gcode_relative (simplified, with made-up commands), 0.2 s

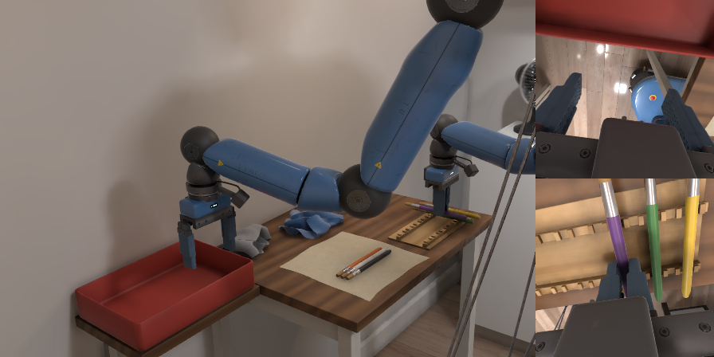R 380 -283 53, 0 0 -100, 4 -100 0, 11. L 504 409 156, 0 0 -100, 0 -100 0, 94. Base. Camera -393 1121 702, 67 -66 -33, -71 -70 -5

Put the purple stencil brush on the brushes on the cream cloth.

T1 G91 G1 X1.9 Y10.7 Z7.3 A0.0 B-0.1 C4.9 S8.4
